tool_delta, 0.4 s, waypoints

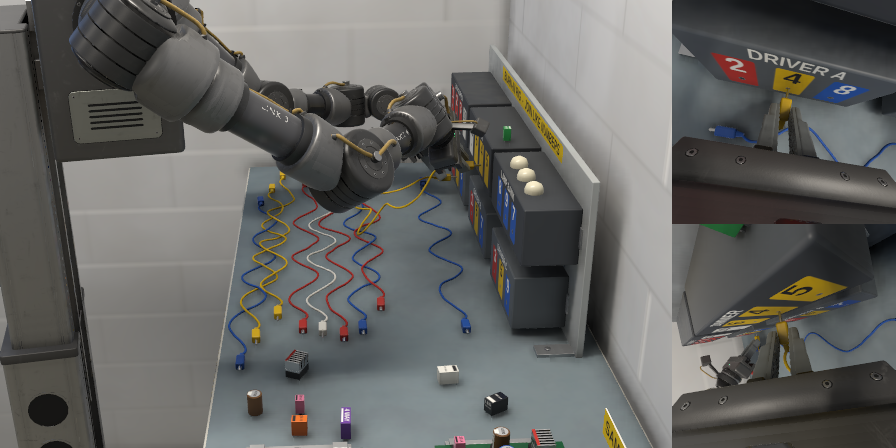R 226 624 1673, 45 68 58, 2 65 -76, 13. L 216 757 1968, 62 79 2, 2 0 -100, 13. Base. Camera 813, -1 41 91, 100 2 0

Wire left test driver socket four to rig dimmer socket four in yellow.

R507500504500500500487 L506500505500500500487
